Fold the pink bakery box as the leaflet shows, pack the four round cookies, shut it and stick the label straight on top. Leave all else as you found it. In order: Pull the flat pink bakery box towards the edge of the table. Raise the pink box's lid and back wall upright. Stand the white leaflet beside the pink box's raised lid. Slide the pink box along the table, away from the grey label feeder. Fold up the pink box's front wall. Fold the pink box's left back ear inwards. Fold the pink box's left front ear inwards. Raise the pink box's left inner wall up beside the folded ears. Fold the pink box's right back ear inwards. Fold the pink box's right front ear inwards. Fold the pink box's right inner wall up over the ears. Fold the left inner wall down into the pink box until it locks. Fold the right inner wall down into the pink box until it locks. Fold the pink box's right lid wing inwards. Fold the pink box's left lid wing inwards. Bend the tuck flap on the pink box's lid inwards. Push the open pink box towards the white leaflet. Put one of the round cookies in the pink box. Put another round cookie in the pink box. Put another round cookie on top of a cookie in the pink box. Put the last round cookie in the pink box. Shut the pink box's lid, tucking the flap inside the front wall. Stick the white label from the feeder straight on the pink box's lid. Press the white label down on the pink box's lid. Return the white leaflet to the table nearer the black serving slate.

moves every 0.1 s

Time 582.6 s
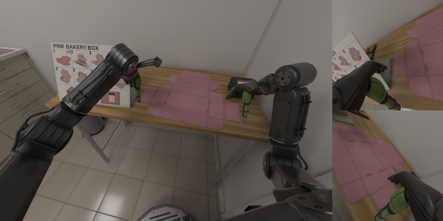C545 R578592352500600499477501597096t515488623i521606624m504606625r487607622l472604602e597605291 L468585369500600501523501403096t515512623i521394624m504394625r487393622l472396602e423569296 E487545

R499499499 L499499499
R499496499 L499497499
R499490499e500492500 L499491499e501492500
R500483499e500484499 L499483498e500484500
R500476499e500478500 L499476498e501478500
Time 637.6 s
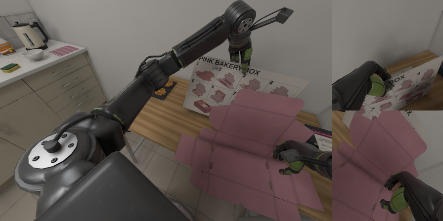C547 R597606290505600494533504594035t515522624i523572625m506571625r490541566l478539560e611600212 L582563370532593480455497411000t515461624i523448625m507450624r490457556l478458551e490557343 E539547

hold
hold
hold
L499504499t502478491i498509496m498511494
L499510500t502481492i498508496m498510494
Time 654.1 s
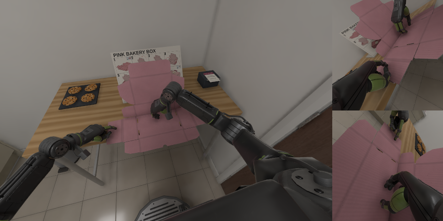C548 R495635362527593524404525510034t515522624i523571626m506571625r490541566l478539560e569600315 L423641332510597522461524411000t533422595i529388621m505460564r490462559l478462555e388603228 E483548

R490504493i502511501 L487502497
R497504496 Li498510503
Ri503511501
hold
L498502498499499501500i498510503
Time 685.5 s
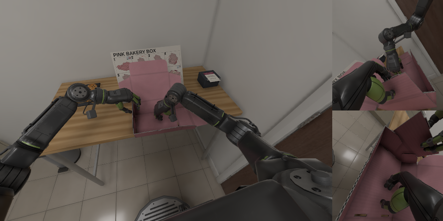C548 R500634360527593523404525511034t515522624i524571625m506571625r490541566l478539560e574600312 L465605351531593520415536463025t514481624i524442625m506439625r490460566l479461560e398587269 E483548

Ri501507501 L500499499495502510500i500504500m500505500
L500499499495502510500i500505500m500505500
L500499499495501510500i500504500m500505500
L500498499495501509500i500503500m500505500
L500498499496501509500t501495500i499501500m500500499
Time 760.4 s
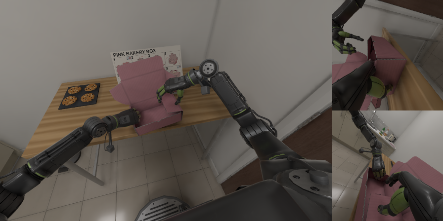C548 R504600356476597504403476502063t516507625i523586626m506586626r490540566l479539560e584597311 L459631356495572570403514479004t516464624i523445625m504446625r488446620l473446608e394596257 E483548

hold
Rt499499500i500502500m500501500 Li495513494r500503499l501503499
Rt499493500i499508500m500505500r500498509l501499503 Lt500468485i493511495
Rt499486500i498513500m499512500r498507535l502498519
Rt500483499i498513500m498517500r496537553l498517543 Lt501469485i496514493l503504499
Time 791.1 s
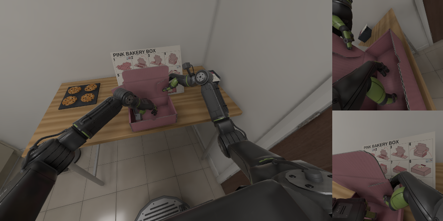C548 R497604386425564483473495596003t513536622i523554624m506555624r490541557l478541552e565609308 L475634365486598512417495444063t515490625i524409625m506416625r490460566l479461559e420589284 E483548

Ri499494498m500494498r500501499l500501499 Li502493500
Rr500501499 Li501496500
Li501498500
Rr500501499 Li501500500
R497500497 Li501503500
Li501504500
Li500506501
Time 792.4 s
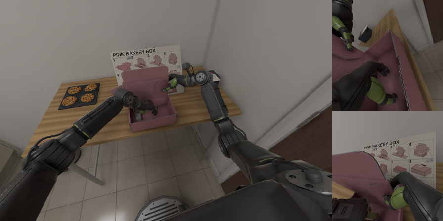C548 R497604385425564482473495596003t513536623i523553624m506555624r490543556l478542551e565609307 L476634364487598512417495444062t515490625i524411625m506416625r490460566l479461559e420589284 E483548

Li500513500
Li500513500
Rt502510497i499492498m499492497 Li500513500
Li500514500
Rt501509498i499493498m499494498
Rt500504499i499498499m500498499 Li500514499
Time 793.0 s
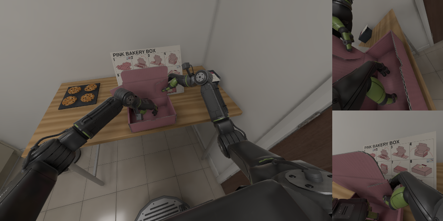C548 R496604385425564482473495596003t513536623i523553625m506554624r490543556l478542551e565609307 L476634365486598512417495444059t515490625i524417625m506416625r490460566l479461559e420589284 E483548

Rt500500499i500502500m501501500 Li500513499
Rt500498500i500504500m501504500
Rt500496500i500505500m500505500 Li500506500
Rt501485501i500516500m500516500r500500503l501498502 Li500502501
Rt502471500i501529499m500528499r500499503l501498503 Li500498501
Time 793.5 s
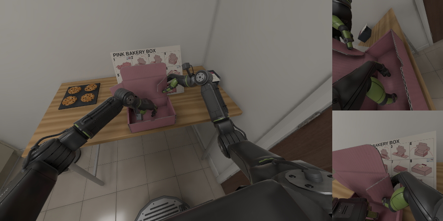C548 R497605385425564482472495596025t513525624i523566625m506566625r490542557l478541552e565609307 L475634364486598511417494444053t515490625i523428624m506416625r490460566l479461559e420589284 E483548

Rt502469499i500529498r500498507l501498506 Li500495502
Rt502475497i500515499m500513500r500499504l500499505 Li501492502
Rt502485498i500502501m500502501r500499503l500499503 Li501490502
Rt501500500i500496501r500500502l500500502 Li501487502
Rt500509502 Li501485501
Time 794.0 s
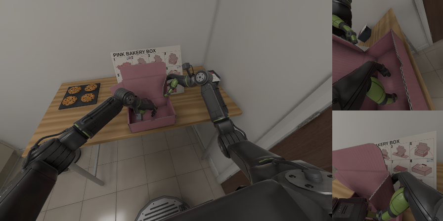C548 R497604386425564482472495596072t516497623i524585625m507584625r490541563l478539558e565609308 L475634365485598511417494444054t515490625i523426625m506416625r490460566l479461559e420589285 E483548

Rt499512502r500500502l501500502 Li501484501
Rt499511501r500500502 Li502482500
Rt499509501l500500501 Li502481500
Rr500500502 Li502479500
Li502478500
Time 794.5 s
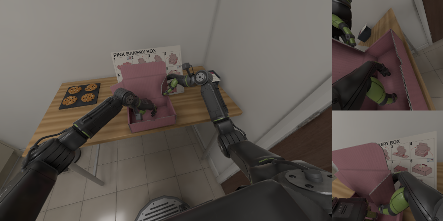C548 R497604386425564482472495596059t514510625i524584625m507584625r490541566l478539559e565609308 L475634365485598511417494445056t515490625i524423625m506416625r490460566l479461559e420589285 E483548

Li501477500
Rt501501500 Li501477499
Li502480498
Rt501499499 Li502485498
Li502490499
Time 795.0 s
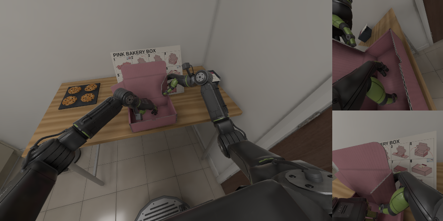C548 R497604386425564482472495596058t514511624i524584625m507584625r490541566l478539559e565609307 L475634365486598512417495444066t515490625i523404624m506416625r490460566l479461559e420589285 E483548

Rt501498500 Li502496500
R503498502t501498500 Li502500501
R507497505t501498500 Li502504501
R509497507 Li502507502
R509497507t501499500 Li502510502
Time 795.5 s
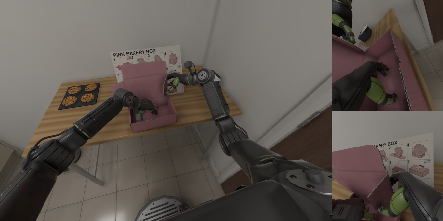C548 R500604388425564482473495596061t515508624i524584625m507584625r490541566l478539559e566607308 L475634365486598512417495444067t515490625i524402624m506416625r490460566l479461559e420589284 E483548

R508496507 Li502512502
R508496507t500500501 Li501514502
R510496507 Li501515501
R512495507t499501500 Li501517501
R516493508t499502500 Li501519501
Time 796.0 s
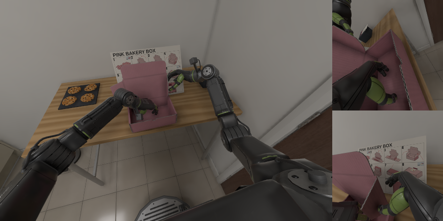C548 R505602392425564482472495596061t515508625i524584625m507584625r490541566l478539559e567604311 L476634365487598512417496444065t515490625i524405625m506416625r490460566l479461559e420589284 E483548

R520492508 Li501521500
R522491505501499499500 Li500523499
R522490500502498497500t500501500 Li500522499
R520491492504495494500 Li499518499
R517493484505493491500
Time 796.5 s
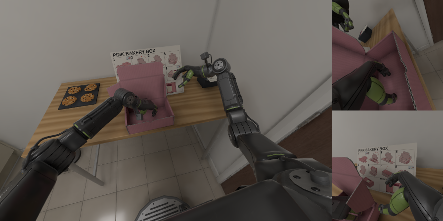C548 R518598392430569481467493594060t515509625i524584625m507584625r490541566l478539559e573600313 L475634364486598512417495444054t515490625i524426624m506416625r490460566l479461559e420589284 E483548

R515496478506491489500 Li500506500
R514497474507490488500 Li500501500
R514496472507489487500 Li500497501
R514496472507489487500 Li501493502
R514497473507489487500 Li501490502
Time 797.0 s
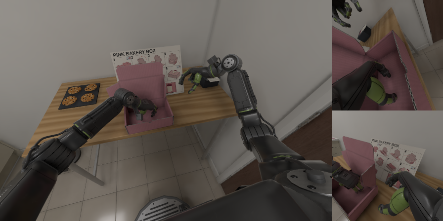C548 R527597379452586481448490585059t515509625i524584625m507584625r490541566l478539559e584599309 L475635364485598511417494444052t515490625i523430624m506416625r490460566l479461559e420589285 E483548

R514498473507489487500 Li501487502
R511498474507489488500 Li501486502
R506500476507489489500 Li501484502
R500502478508488490500 Li501482501
R495504480509487491500 Li501479501
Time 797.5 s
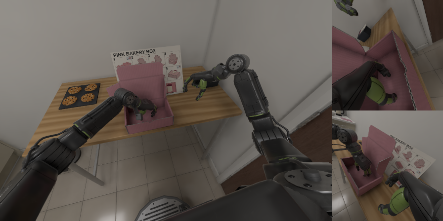C548 R532598366475596487429491570059t515509625i524584625m507584625r490541566l478539559e592598305 L475635364485598511417493445053t515490625i523428624m506416625r490460566l479461559e420589285 E483548

R491505481509487492500 Li501477501
R489505481509487492500e499504497 Li501475501
R489506482509487492500 Li502475500
R489506482509487492500 Li502474499
R493503488506491495500 Li502475499
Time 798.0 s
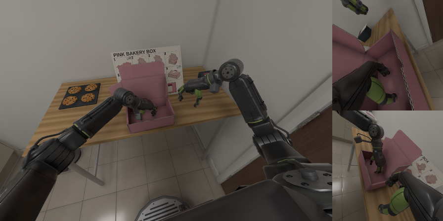C548 R527601357492600500413493549059t515509625i524584625m507584625r490541566l478539559e593600303 L475634365485598511417494444059t515490625i523417625m506416625r490460566l479461559e420588285 E483548

R497501495 Li502478498
hold
Li503487498
Li503495500
hold
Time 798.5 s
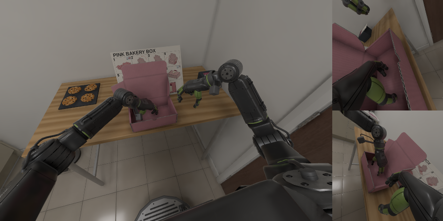C548 R527602356492600500413493548059t515509625i524584625m507584625r490541566l478539559e593600302 L475635365486598512417495444069t515490625i524398623m506416625r490460566l479461559e420589284 E483548

Li502502501
Li502508502
L498506496t500497500i501506502m500503500
L494490493497495502500i500517502
L489470488496490501500i499517502e484486500
L487453488497488498500i499513500
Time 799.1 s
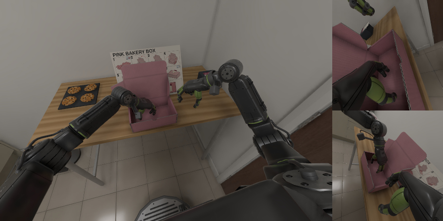C548 R527602356492600500413493548059t515509625i524584625m507584625r490541566l478539559e593600302 L473629362485599508422493438058t515488625i524412626m506419625r490460566l479461559e416586283 E483548

L487451487497487497500i499498500m500502500
L486458486497486496500t500493499i500499500m500504499r500500498l500500499
R499499499500499499500 L485467486497486494500t500501500i500501500m500501500r500500499l500500501
R483501503504495497500 L483476487496487492500t500495500i500507500m500503500r500500499l500500499
R462504507508491493500 L481483488496486491500t500503500i500504499m500498500r500500501l500500501
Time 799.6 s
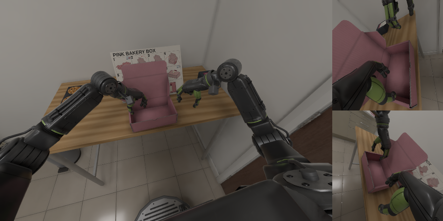C548 R524602357494600502411493545059t515509625i524584625m507584625r490541566l478539559e591599304 L465609355495600500439497421052t515485624i524416626m506421625r490460565l478461559e406581280 E483548

R450505508510488491500 L479488488496486490500i500504500m500498500
R449506508510487491500 L478489489497486489500
R454509507510488492500 L477490489497486489500
R462512507509489493500 L477489489496486489500
R472519506506491495500 L477489489496486489500
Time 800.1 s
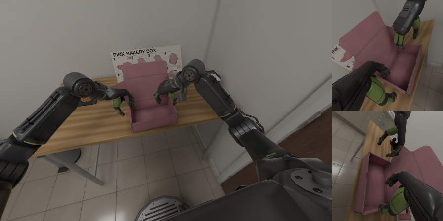C548 R501607362507598520403502524059t515509625i524584625m507584625r490541566l478539559e574598314 L455603349516599495462501407053t515487624i524419625m506419625r490460566l478461560e397583270 E483548

R481527505504493496500 L476489490497486489500
R489533505503494497500 L474490492497486490500
R494535505502495498500 L473491494497486490500
R496534504502496498500 L474495497497486489500
R497531503501497498500 L476498501497485489500
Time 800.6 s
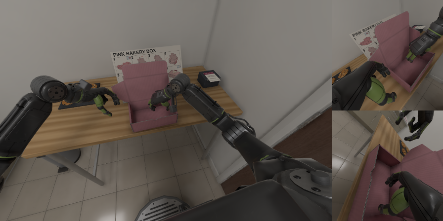C548 R494624365511596526401508513059t515509625i524584625m507584625r490541566l478539559e570602312 L441599345537593497489501401053t515487624i524419626m506419625r490460566l478461560e389585260 E483548

R498525502501498499500 L478502506497485490500
R499521501 L480505511498486490500
R500517500500499500500 L482505517498487488500
R501514499 L484505521499487487500e504504502
R501508499 L485503526500489487500
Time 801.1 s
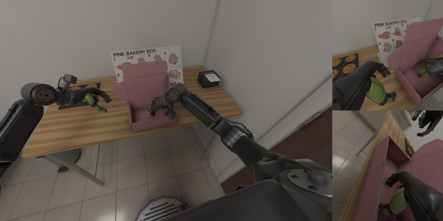C548 R493635366511596527401508511059t515509625i523583625m507584625r490541566l478539559e569605310 L431601353557582506515497401053t515487624i524419626m506419625r490460566l478461560e389588257 E483548

L485502531501490487500
Ri501502501 L487502535501492487500
L488501536501493489500
Ri501503501 L490500535501495492500
L491500534502498495500
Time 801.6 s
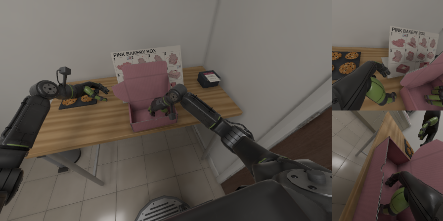C548 R493635367509596527401507510058t515510625i523582625m507584625r490541566l478539559e569605310 L424602372572567515527493404053t515487624i524419626m506419625r490460566l478461560e396588268 E483548

Ri501504501 L496500532502499496500
Ri501504500 L503501528
Ri501505500 L512502520500499499500
L518503514
Ri502505500 L522505508
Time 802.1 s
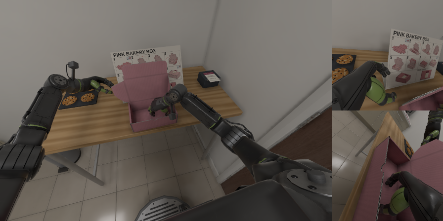C548 R493635366509596527401507510059t515510625i523582625m507584625r490541566l478539559e569605309 L427603386575564516527493404053t515487624i524419626m506419625r490460566l478461560e406583280 E483548

Ri502505500 L524506504
L517505501
Ri501505501 L507501500
Ri501505501
Ri501506501
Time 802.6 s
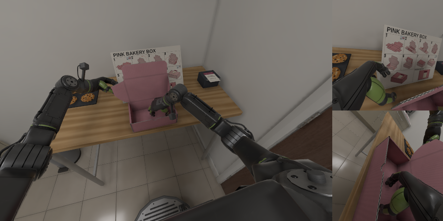C548 R493635367509596527401507510059t515510625i524583626m507584625r490541566l478539559e569605309 L434605387575564517527493404053t515487624i524419626m506419625r490460566l478461560e409585280 E483548

R501506499
L501500494501501500500
L503500487501502500500
Ri501507500 L504500484
L505500484500502500500
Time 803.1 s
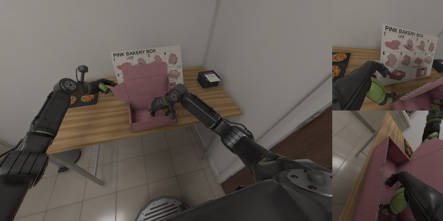C548 R493635367509596527401507510059t515510625i524583626m507584625r490541566l478539559e569605310 L435605382575564516526494403052t515487624i524419626m506419625r490460566l478461560e406588277 E483548

L505501485
L505501486501501500500t499501500e490506488
Ri502508500 L506501486e490506488
Ri502508499 L506501485e493508488
L509501486501500500500t499504501
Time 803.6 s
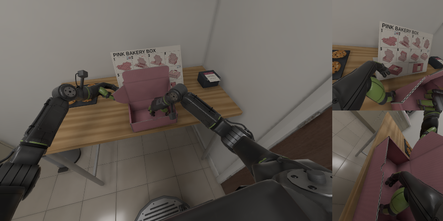C548 R493635367509596527401507510059t515510625i524583625m507584625r490541566l478539559e569605310 L438605375575564516525495403049t515483624i524419626m506419625r490460566l478461560e402592270 E483548

Ri501508499 L511501487t499506501
Ri501508500 L514502488502501500500t500507501
L516502490t500508500
L519501493502500500500t500509500
Ri501509501 L522499496502500500500
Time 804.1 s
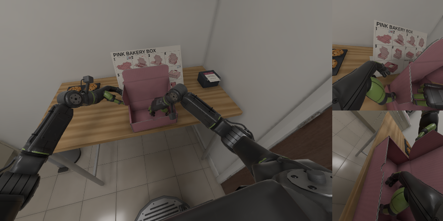C548 R493635367509596527401507510059t515510625i524583625m507584625r490541566l478539559e569605310 L446606371575564518525499403054t514488624i524419626m506419625r490460566l478461560e401596266 E483548

L523498500502500501500t501506500
L522497505502500501500
L521496509502500500500t502502500
L519496512502500500500t502501500
L513497509t503500500
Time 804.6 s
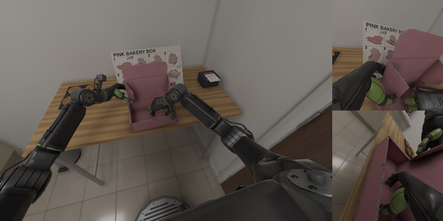C548 R493635367509596527401507510059t515510625i524584625m507584625r490541566l478539559e569605310 L457605375574564520524502403057t513492624i524419626m506419625r490460566l478461560e406597270 E483548

Ri501509500 Lt503498500
Lt503497500
Lt503497500
Lt503497500
Lt502499500i500504500m500503500
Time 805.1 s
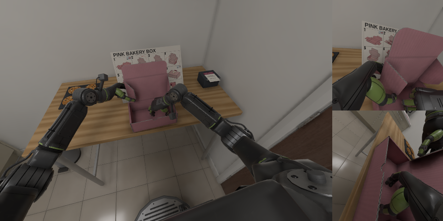C548 R493635367509596527401507510059t515510625i524584626m507584625r490541566l478539559e569605310 L457605375574564520524502403055t515489624i524420626m506419625r490460566l478461560e407597271 E483548

Lt500500501i500505500m500505500
L501499499t499500500i500505500
L501499499501500500500i500505500m500505500
L502500499i500505500m500505500
L502500498t501500500i500505500m500505500
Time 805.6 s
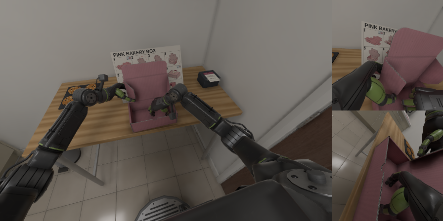C548 R493635367509596527401507510059t515510625i524584626m507584625r490541566l478539559e569605310 L458605375574564520524503403047t514490624i524428626m506427625r490460566l478461560e407597270 E483548

L502500498500499500500i500506500m500505500
Li500501500m500505500
L502499499t501496500i500502500m500501500
L502499499501500500500t502488500i499504499m500502499r500500498l501500498
L502499498t503482498i499507498m500505498r500500497
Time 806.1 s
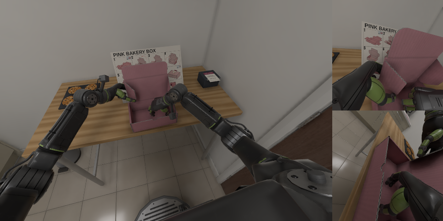C548 R493635367509596527401507510059t515510625i524583626m507584625r490541566l478539559e569605310 L458605374574564522525504403041t514486624i524430626m506430625r490460565l479461559e407598270 E483548

L502499498t503482498i499509498m500508498l501500497
L502499499t501485497i499512497m500511497r500500497
Ri501510499 L502499499i499512498m500512497r500500497l501500497
L502499498501499500500t500492499i499511498m500511497
L503498497t500493499i499509498m500510497r500500497l500500498
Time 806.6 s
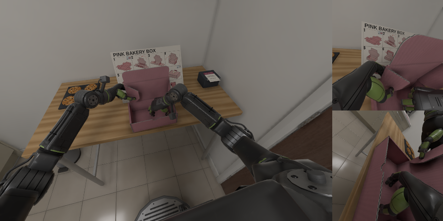C548 R493635366509596526401507510059t515510625i524584625m507584625r490541566l478539559e569605309 L459605374574564523526505404018t515472623i523440624m506438624r491460561l480461555e407599269 E483548

Lt501492499i499508498m499509498l500500498
L503498497t501491498i500508498m499509497r500500497l500500498
Lt500491498m499508498l500499498
Ri500506501 L504499497t500492498i500507499m500508498r499499498l500499498
Ri500503501 L504499497501500500500t500493498i499506499m500508498
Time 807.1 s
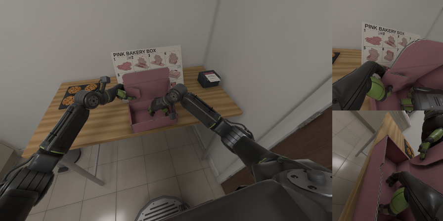C548 R492635366509596527401506510063t515510625i524591625m507584625r490541566l478539559e569605309 L459605373573564523526505404007t515467622i523446624m506444623r490460557l479460552e407599268 E483548

Ri500501501 L504499498t500493499i499506499m500508498l500499499
Ri500499501 Lt500493498i499506498m500508497r500499499
Ri500497501 Lt500492498i499506498l500499499
Ri501496501 Lt500491497m500508497r500498499
Ri501495500
Ri501494500
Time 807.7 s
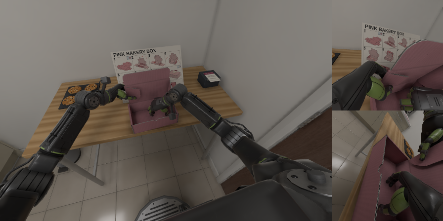C548 R492635366509596527401506510062t515510625i524589626m507584625r490541566l478539559e570605309 L460605373573563524526506404004t515466623i523448624m507446624r490457556l478458551e407599268 E483548

Ri501494500 Lm499507497
Ri501493500 Lt499491497
hold
Ri500492500
hold
Ri500492500
Ri500492500
Ri500491500
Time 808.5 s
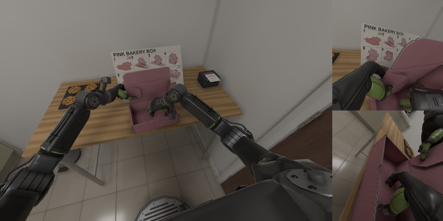C548 R492635366509596527401506510060t515510625i524586625m507584625r490541566l478539559e569606309 L460605373574563524526506404004t515466623i523448624m506446624r490457556l478458551e407599268 E483548

hold
Ri500491500
hold
hold
Ri500494500
Lt498491498i499505499
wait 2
Lt498492497m499506497
Ri500495501 Lt499497499i500502499m500503499
Lt500501500i500499500m500499500
Lt500503500i500497500m500497500
